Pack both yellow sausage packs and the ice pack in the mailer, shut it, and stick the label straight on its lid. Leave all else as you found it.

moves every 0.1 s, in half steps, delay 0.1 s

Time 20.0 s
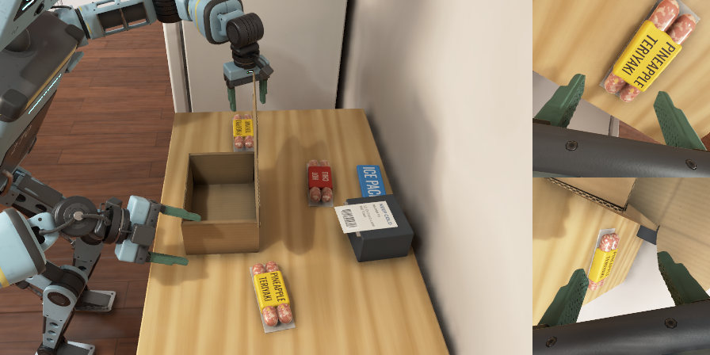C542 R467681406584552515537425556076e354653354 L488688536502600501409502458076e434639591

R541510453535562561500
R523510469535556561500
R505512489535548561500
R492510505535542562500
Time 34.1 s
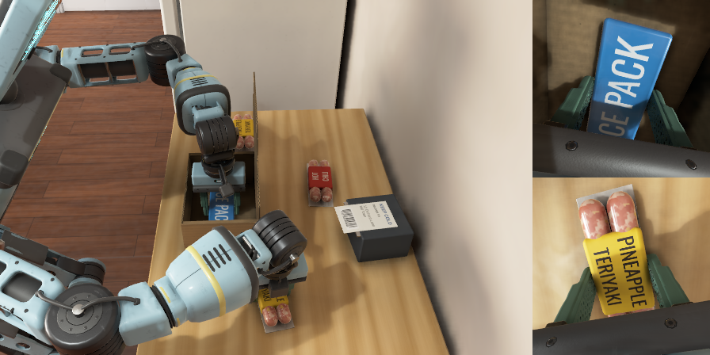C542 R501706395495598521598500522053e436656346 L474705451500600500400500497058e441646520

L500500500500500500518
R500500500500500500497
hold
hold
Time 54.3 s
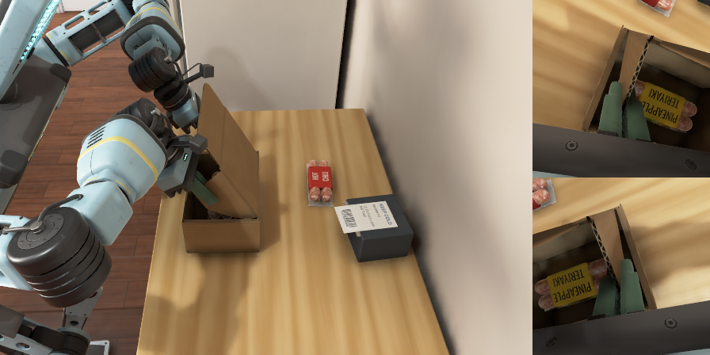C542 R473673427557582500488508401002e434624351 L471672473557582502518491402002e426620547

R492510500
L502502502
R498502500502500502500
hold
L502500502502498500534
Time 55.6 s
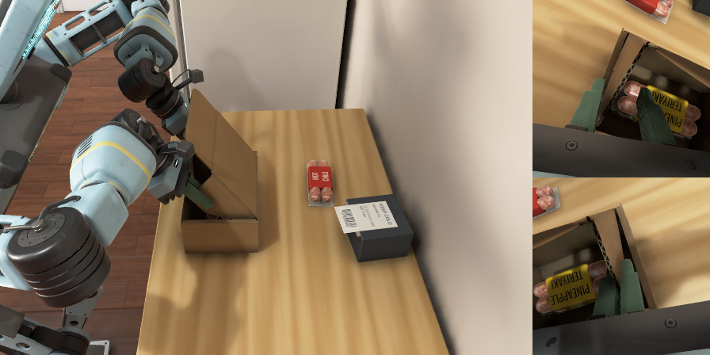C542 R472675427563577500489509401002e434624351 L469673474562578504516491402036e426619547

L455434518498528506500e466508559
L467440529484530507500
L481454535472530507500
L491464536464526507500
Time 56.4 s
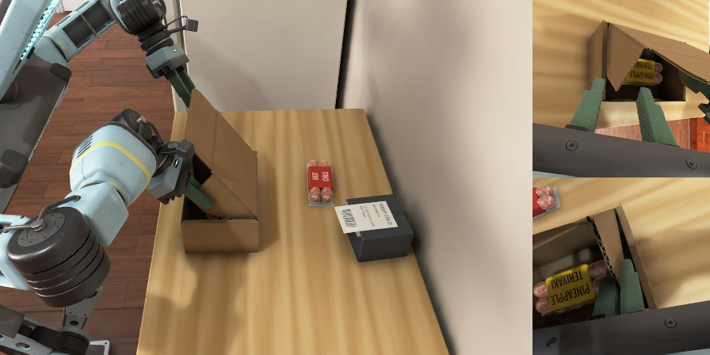C542 R472675427563577500489509401002e434624351 L459652484549577459484462409036e405630576

L514482501467494535500
L514484501467492535500e502510500
L514484499469492535500e504510500
L512486494469492535500e508516498
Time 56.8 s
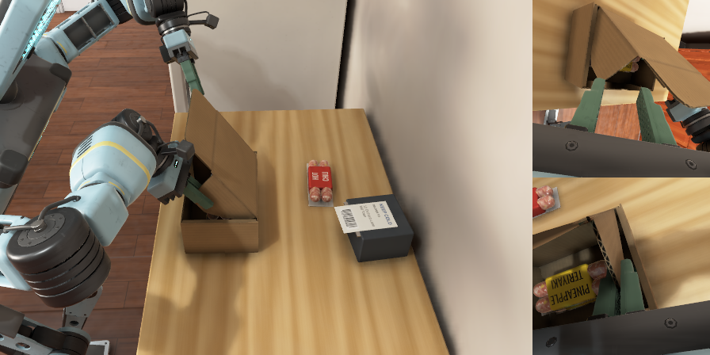C542 R472675427563577500489509401002e434624351 L462648485532574441500438422036e404633577

L510488490467492535500e508518498
L510488488467492533500
L511488486467494533500
L509492484465494533500
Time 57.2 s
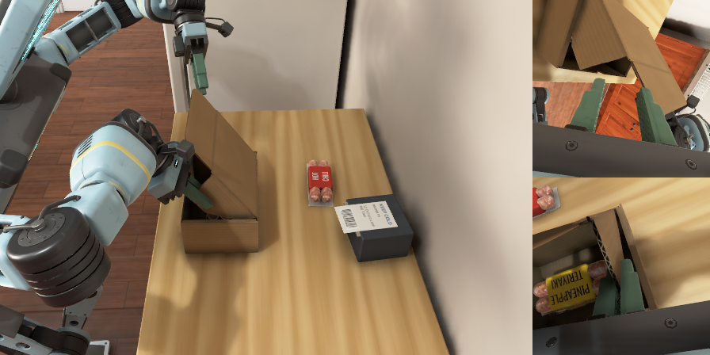C542 R472675427563577500489509401002e434624351 L464645484517564425522424439036e406637577

L505492484465492533500
L503494486465492533500
L502496488467494533500
L500496490467494533500
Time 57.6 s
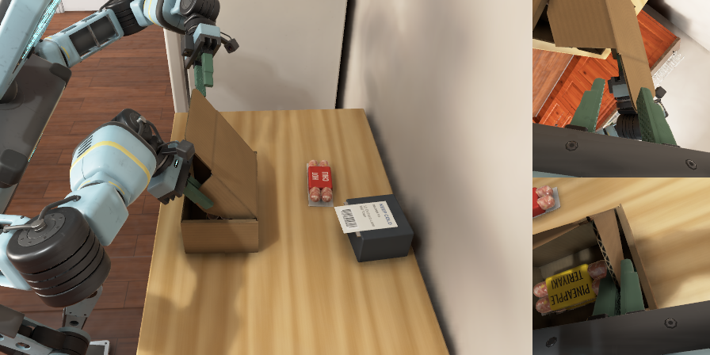C542 R472675427563577500489509401002e434624351 L466643481508546411545419462036e407643577

L498496492465494533500
L498498494465494533500e498552502
L498498496465494533500e494562502
L496498490467496533500e498564496
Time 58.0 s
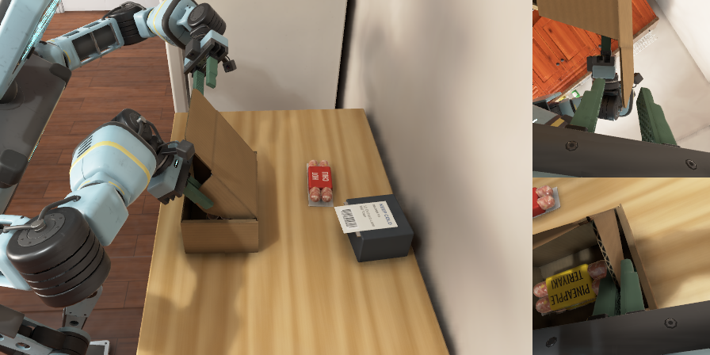C542 R472675427563577500489509401002e434624351 L466642479503523403566426484036e406652578

L499498482469496531500e500564490
L499500466475496523500e511560480
L500498450488498512500e523548471
L500500454e525530473
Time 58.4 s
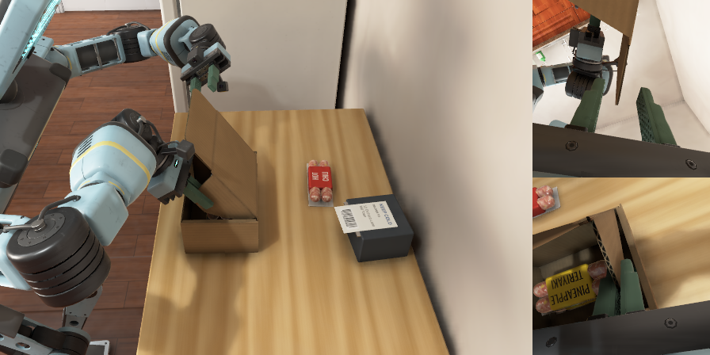C542 R472675427563577500489509401002e434624351 L465642476503503400580440500036e407665576

L501500476
hold
hold
hold
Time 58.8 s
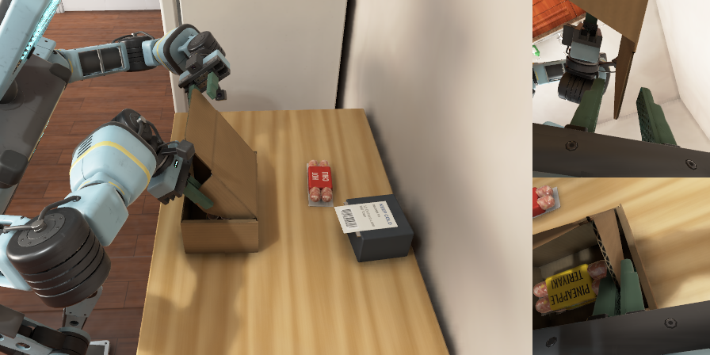C542 R472675427563577500489509401002e434624351 L465642469503500400581442503036e410669572

R500502500504500502540 L500500498500500500464
R500502500504500502540
R502502500502500500540
R502500500500500500531
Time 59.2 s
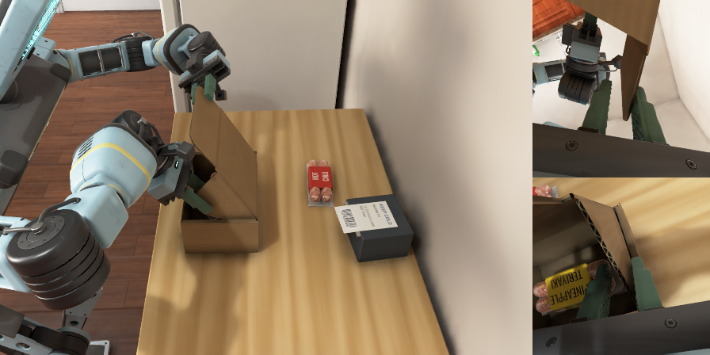C542 R472676427563578501489510401030e434624350 L465642469504500400581442503015e410669572

hold
R500498500
R488486500498496500500 L502500502498502500500
R470462497492490502500 L504500504498504500500
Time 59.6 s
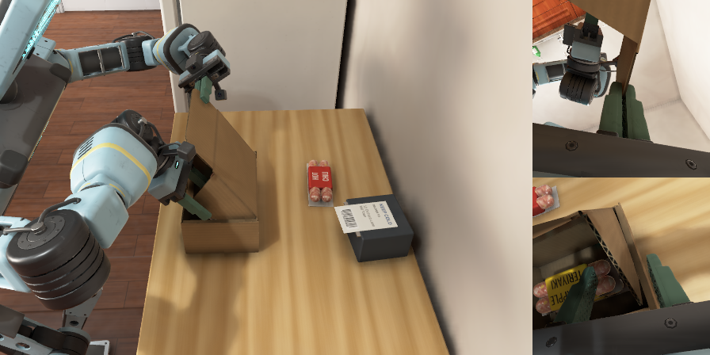C542 R472676427563578500489509401054e434624350 L465642469503501400581442502002e410669572

R458448488492482506500 L504502504498504500500e504512492
R459448476500476508500 Le502512494
R471460465514474511500
R490482456526476513500
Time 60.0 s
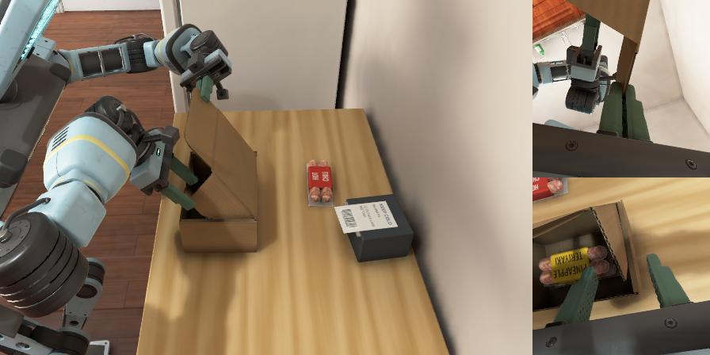C542 R464665424559580508504507400054e429620344 L465641470501501400581442500002e411670571

R504496450533474515500 L500504502498500494500
R508498450533472515500 L494508502499500480500e496524494
R509490462524470511500 L490512502499500466500e494530494
R511482482508462506500 L488516502500502460500e492526498
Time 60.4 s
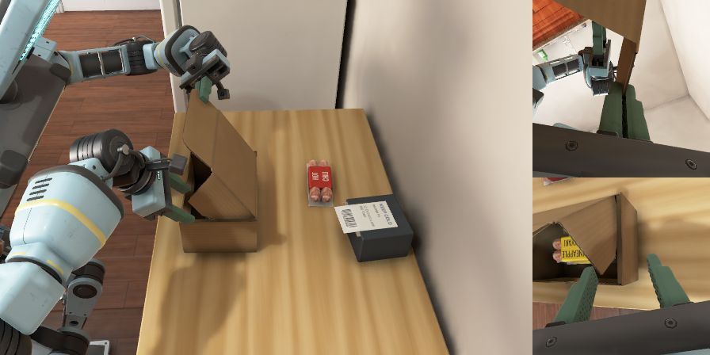C542 R464663413546581537521531407054e416631323 L465642470501501400575434500002e411671571

R514478499494458504500 L488518502500502456500
R514476505486456501500 L488520502500502450500
R514476509484456499500 L488522500498500444500
R514474509484456499500e525480527 L488526500498500438500
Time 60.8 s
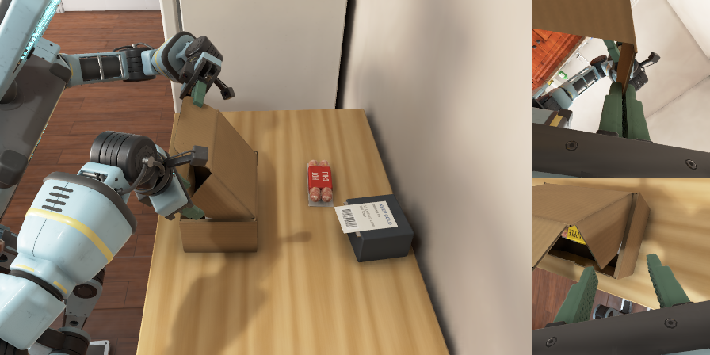C542 R467658412530584545548528417054e414633321 L462646470501500400549413500002e409677570

R514474507484458499500 L490528500501500436500
R514474505484458499500 L492530500501502434500
R514476511484456497500 L494532498501502434500
R513480519484456497500 L496532498501500434500e488534488
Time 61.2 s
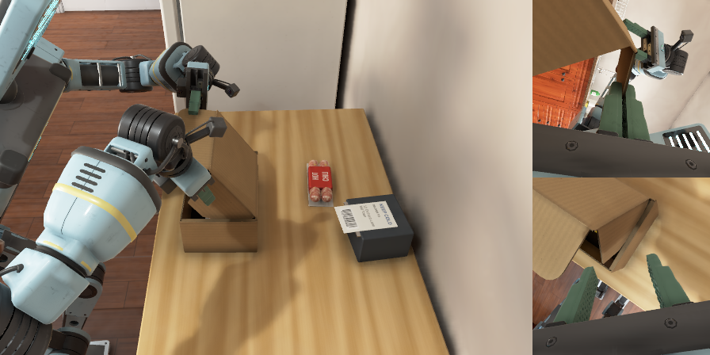C542 R469653414516589543572519433054e420629328 L460652470501500400504400500002e406685569

R511482532482458499500 L498532498501500436500e490530488
R508486550484458499500 L502530498502500438500
R507494570484458499500 L506528500502500442500
R505500588484458499500e544478598 L508524500500500448500
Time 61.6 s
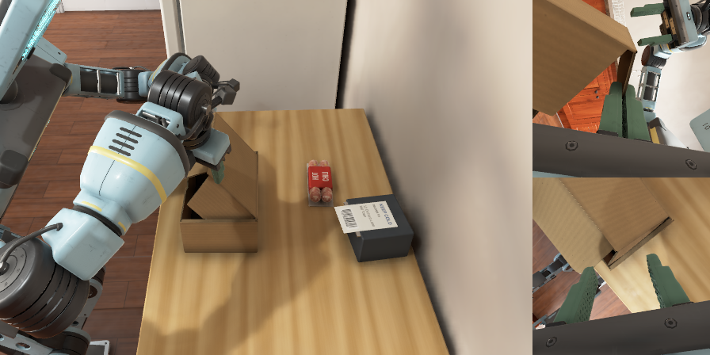C542 R471649423504594535590512459054e429625340 L460658470501500400458409500002e404692566

R504504600484460497500e540476610 L508522500500500454500
R504504604486460497500e533484615 L508518498502500460500
R502514596486464499500e526492613 L510516498501500464500
R503528584488468500500e518500601 L510514498501500466500
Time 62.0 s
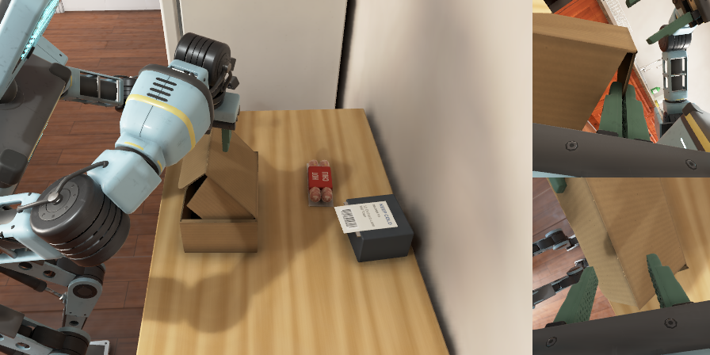C542 R472650444496597524599508487054e438621364 L461662470501500400431428500002e403697562

R502542560492476500500 L508510500501500476500
R499552530 L504502500501500486500
R498544508500498498500
R498522500 L500498498500498496500
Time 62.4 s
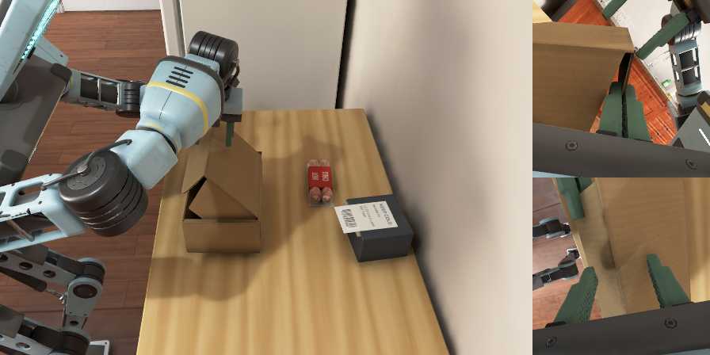C542 R472659455492598517600508500054e441623379 L463664470500500400422437500002e404699559

hold
R500500500500500500500
hold
L502500500500498496511
hold
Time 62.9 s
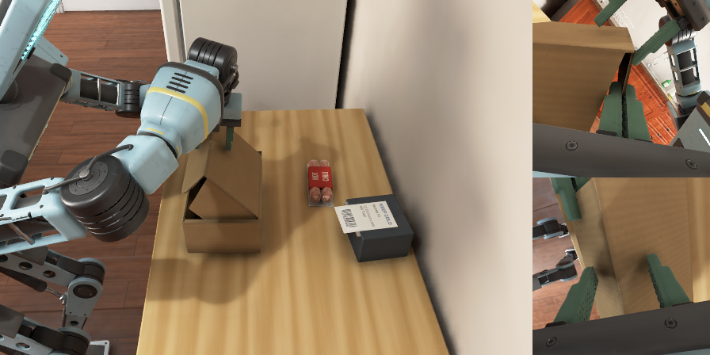C542 R472661455493598517600507501054e442625378 L463664470500500400422437500002e404699559

hold
R500500500 L502504500502500500497
hold
hold
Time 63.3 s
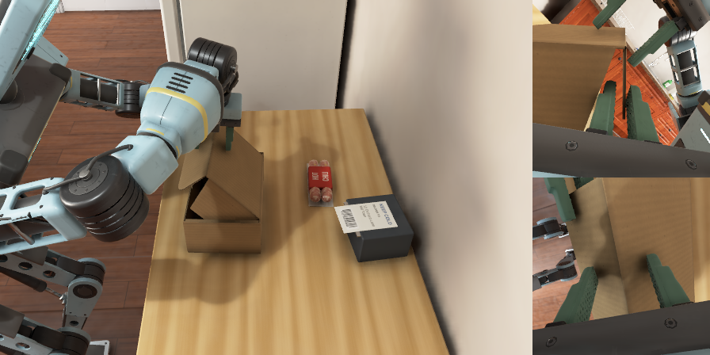C542 R472661455493598517600507501054e442625378 L463663470500500400421438500011e404699559

L499502516500500502500
L500502546500500506500
L505504568503498514500
L515506577507496522503
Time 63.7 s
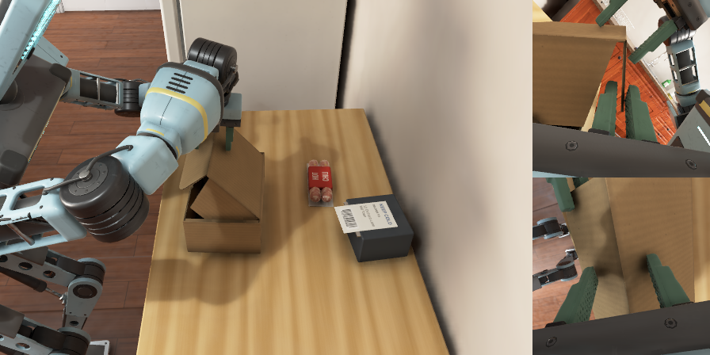C542 R472661454493598518600507501054e442625378 L463664474500500400423437500011e402699561

L530508559511496528500
L543512528517496533500
L552514506521496537500
L554514502523494537500
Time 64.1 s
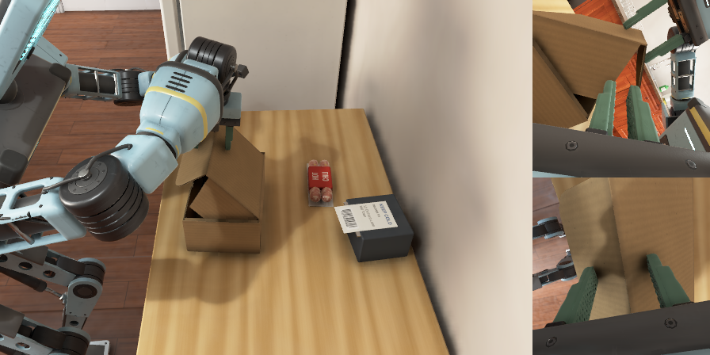C542 R472660455493598517600507501054e442625378 L468665486503508400437423492014e402693566

L552514502523494537500e544452494
L552514502523494537500
L552514504521492537500
L552514504521492535500
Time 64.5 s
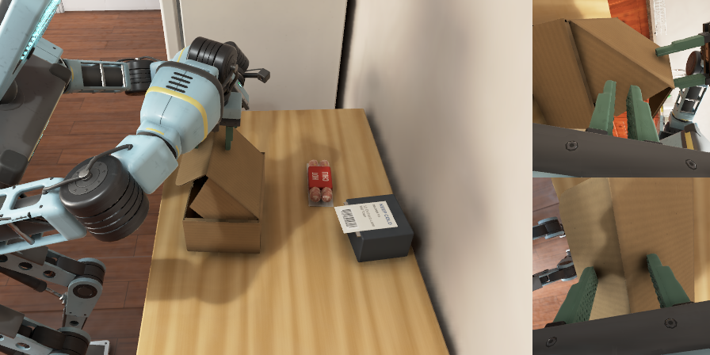C542 R472660455493598517600507501054e442625378 L480668486502525403461411476014e412683564

L550514504523494535500
L550514504523494537500
L550514504523494537500
L550514504523494537500
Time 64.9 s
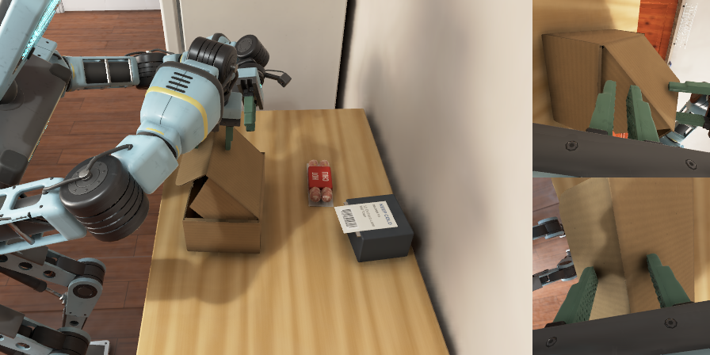C542 R472660455493598517600507501054e442625378 L491671487497540408488409460014e422674557

L550516492521492535500
L549526474521492535500
L540534450517494529500
L525540425511498516500
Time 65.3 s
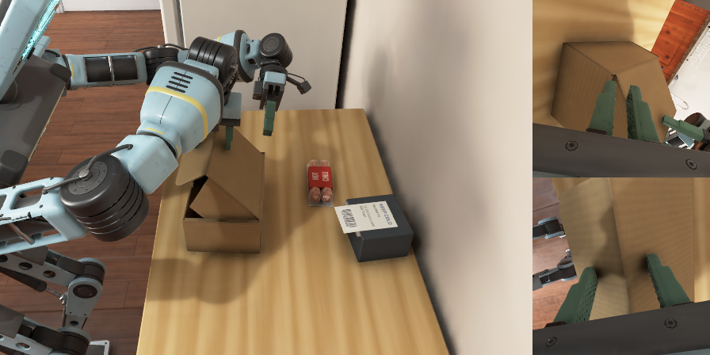C542 R472660455493598517600507501054e442625378 L502675485489552415514416447014e434664543

L512546410506498506500
L506546406
R500510500500500496500 L493538420e501522478
R494524500500500488500 L474524447
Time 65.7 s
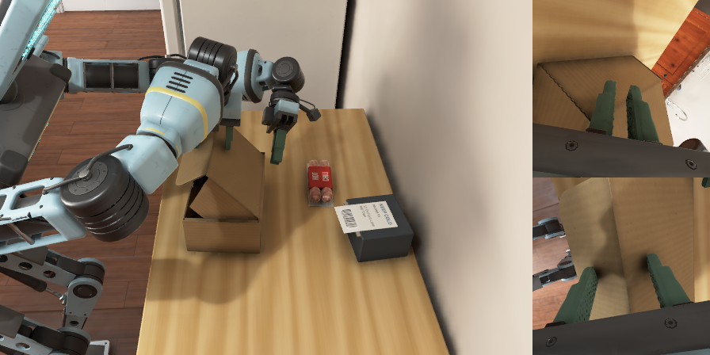C542 R472660455493598517600507501054e442625378 L505684467486555418522421443014e438664528

R494536500501500486500 L463512475500500500500
R500540500498500492497 L462506491
R504538498498500494508 L470502497
R500534500500500488500e499506482
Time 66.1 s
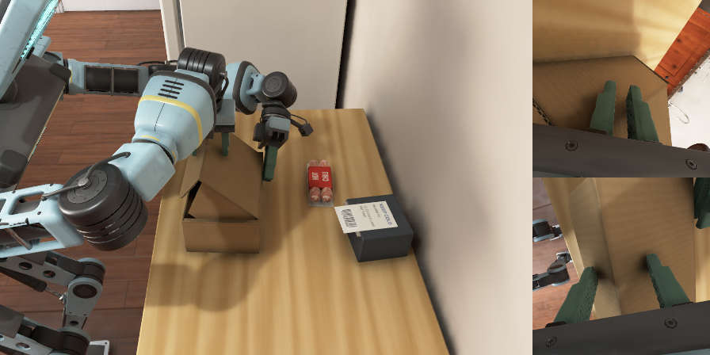C542 R470666455499598517600501501052e442627375 L499687460487556418522421443013e436669532

R496530500501500482500e497502478
R492530500501500478500e497498480
R490530500501500474500
R490528500501500474500
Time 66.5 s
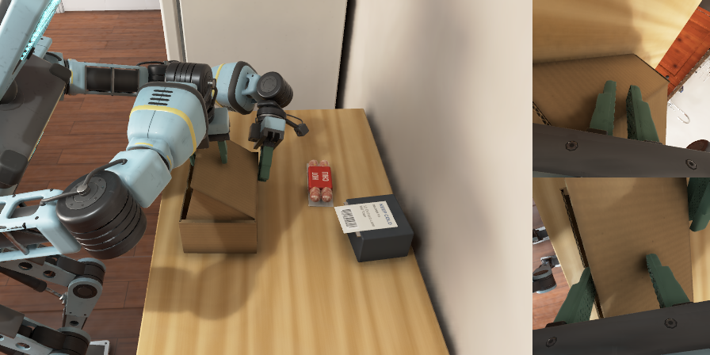C542 R470671455511598518599489501054e442627372 L497687460487556418521421443014e435670534

R490526500499500474500
R490524500499500476500
R492518500501500482500
hold
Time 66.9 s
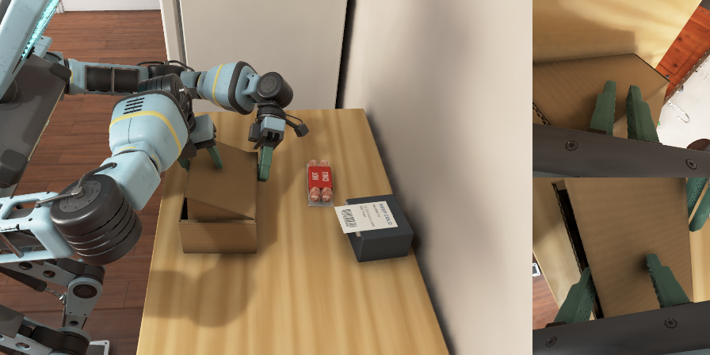C542 R467676455530594517595469500054e441626369 L497688460486555418522421443014e435670534

hold
hold
R488504502500502512520 L524488513500504498500
R478506501499504526500 L543474528502508496500
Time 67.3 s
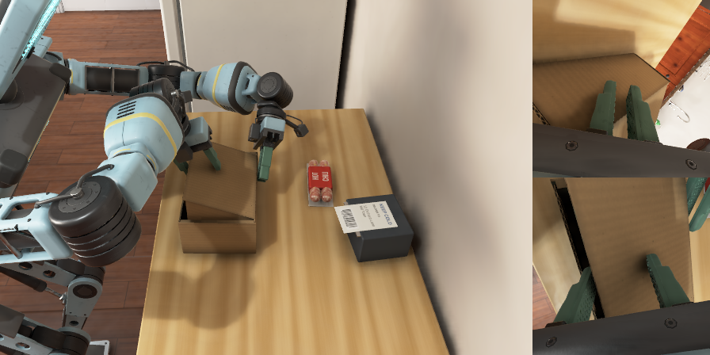C542 R467677455534592518594466500054e441626368 L497688460486555418522421443014e435670534

R480510501501502532500 L527472529507518486500
R486516501501500532500 L497482522511530476500
R488524502501500530500e506520504 L483488519511536472500
R490528502501500528500 L481490519511538472500
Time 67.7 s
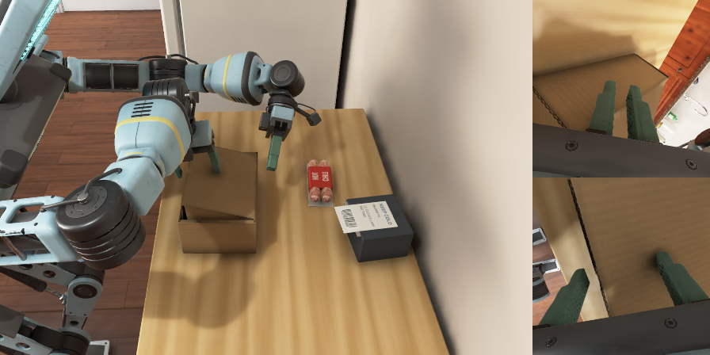C542 R463679455515597517599485498074e442629369 L502683465481561423506422437014e439662527

R494528500501500524500 L481492519513538472500
R496526500499500518500 L481490517513538472500
R498518500 L481490517511538472500
R498510500 L483490519511538472500
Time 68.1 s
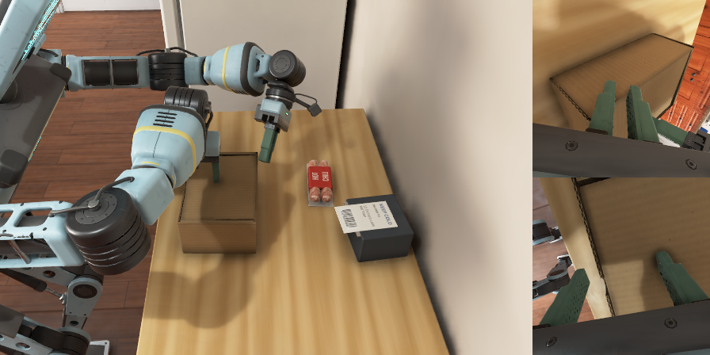C542 R462684455499598518600502498074e443634371 L498681469475572435472431434014e439657527

R500484500 L485492519513536472500
R508458496500500498500 L485492517511536472500
R541450484499500484500 L483490517511538472500e495484520
R573462473497500468500 L483488519513538472500e495482520
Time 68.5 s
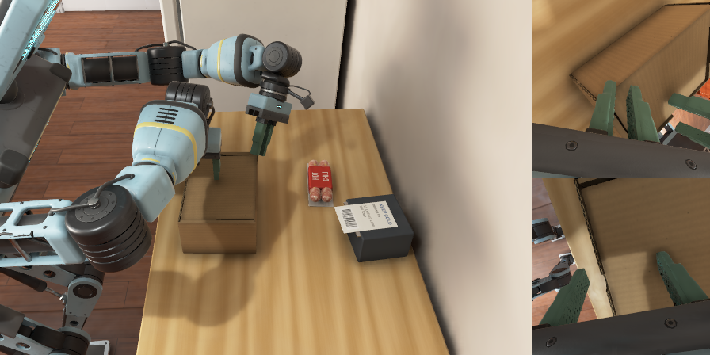C542 R463680455499598517600502498074e443632371 L494679473475582449441445441014e439654529

R593480466496500460500 L485488517513538472500e495486518
R600490462496498456500 L487490518511536474500e493486522
R602492462496498456500 L487490518511536474500
R604486462498498456500e493492478 L487490520511538472500
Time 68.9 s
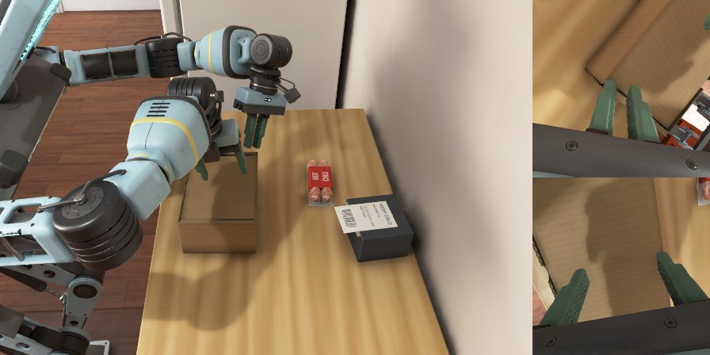C542 R478674449521597515598479499074e441628367 L491677476480590462419463455014e438651534

R604484462498498456500e493494478 L485488517511538472500
R602488462498498454500e495502478 L487488518511536472500
R598500462498498454500 L489490516511532476500
R596512462496496456500 L491490514511530478500
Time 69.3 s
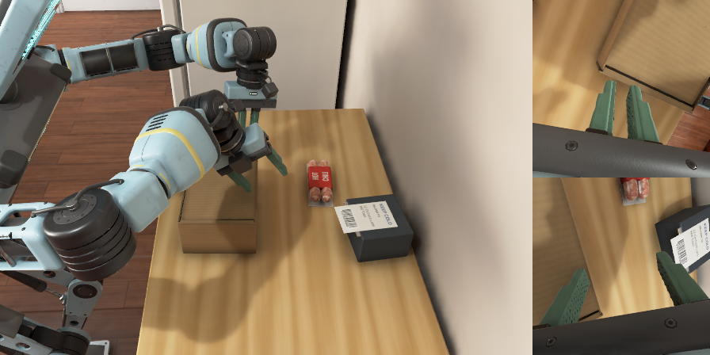C542 R503672439555583513583445502074e440627362 L488675481493597475403488480014e436649540

R592528462496496456500 L492494512509526482500
R585536465498498456500 L494494510507522484500
R569538471498498462500 L496496506504514490500
R553532476497498470500e502534492
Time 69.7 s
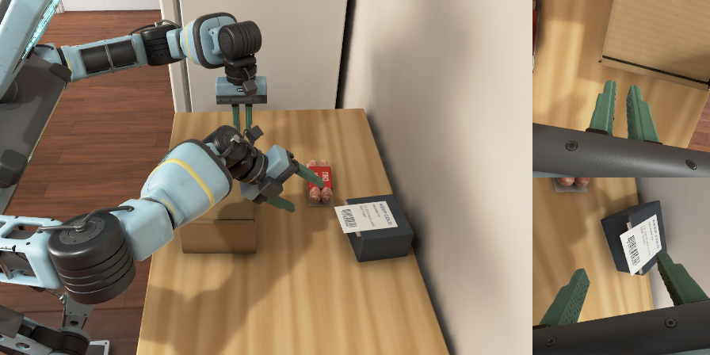C542 R523676431578561513561421505074e440635358 L486673483503598482400503500014e434648544

R529520487
R510506496500500494500
hold
hold
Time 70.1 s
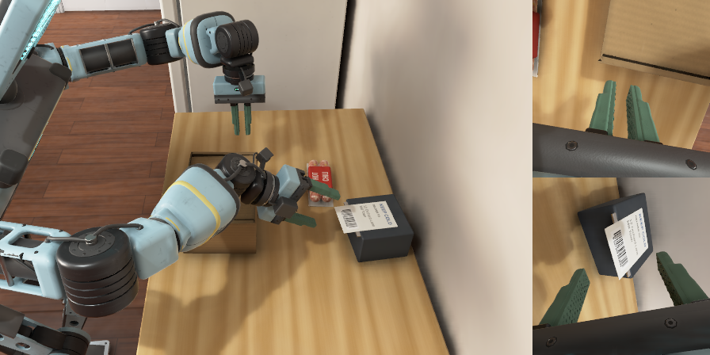C542 R530680428586550513550413507074e441640358 L486673483504598483400504502014e434648544

hold
hold
R526512503500500500486
R554522504
R558528506
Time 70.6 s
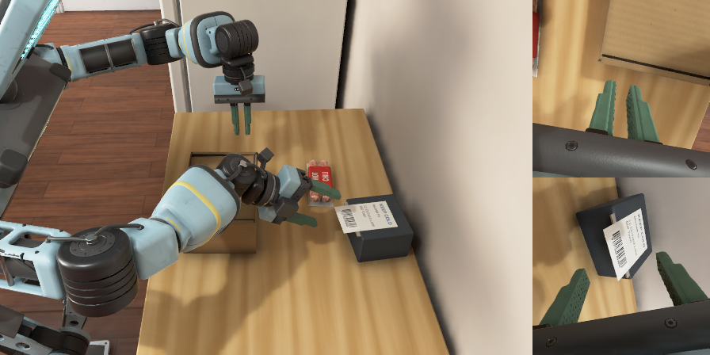C542 R532681428586550512549413507067e441641359 L486673483504598483400504502014e434648544

R546524506
R524514503
hold
R500500500
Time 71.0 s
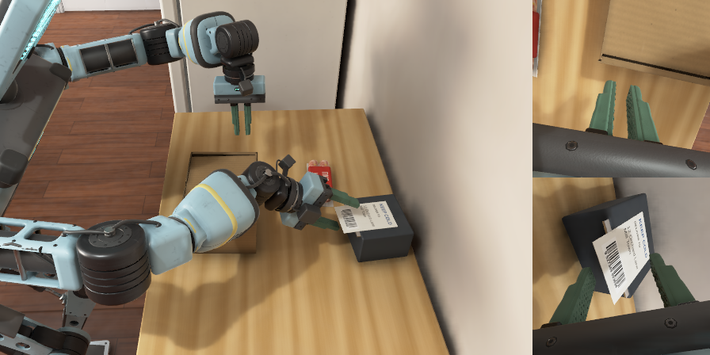C542 R542686429586550512549413507060e444645366 L486673483504598483400504502014e434648544

hold
R500500500500500500460
R500500500500500500460
R500500500500500500460
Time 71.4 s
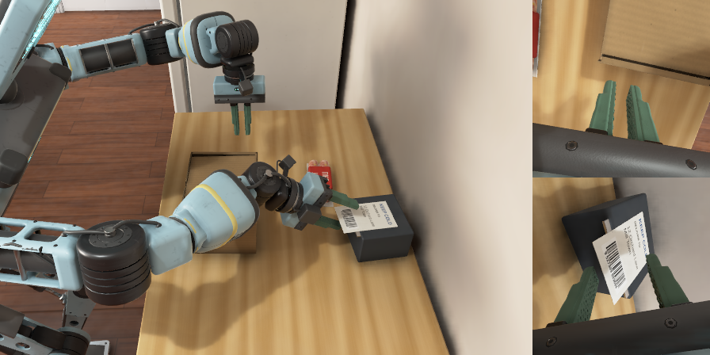C542 R542686429586550513549413507046e444645366 L486673483504598483400504502014e434648544

R500500500500500500461
hold
hold
R498498500
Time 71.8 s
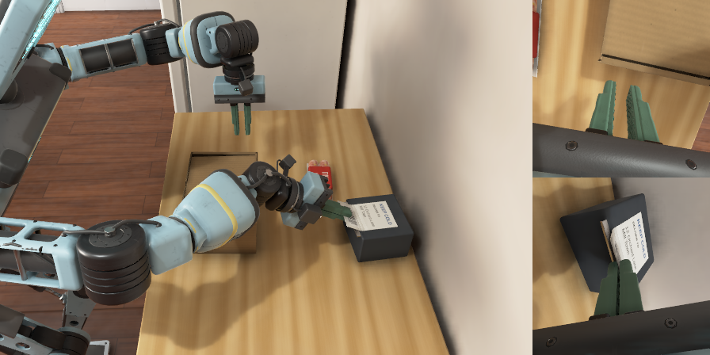C542 R542685429586549513549413507000e444645366 L486673483504598483400504502014e434648544

R498476500
R498448500
R498426500e494454498
R498420500
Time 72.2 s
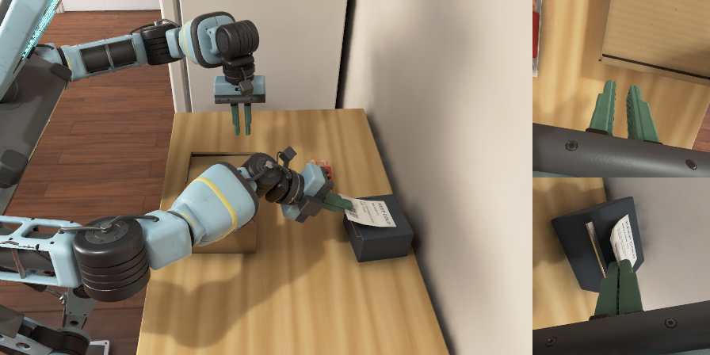C542 R542678429586550513549413507000e443642366 L486673483504598483400504502014e434648544

R486422505500502500500
R468434511
R439466518500504500500
R415500523500508500500e491478484
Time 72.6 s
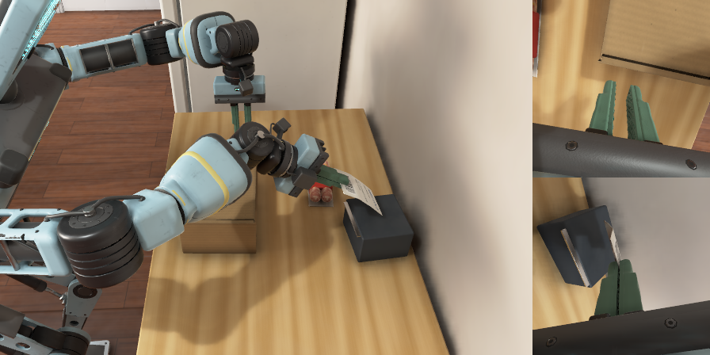C542 R538664430586550512549413507000e442633365 L486673483504598483400504502014e434648544

R405514526500508498500
R403514530500506496500
R401510530500506494500
R401504528500506492500e500490508
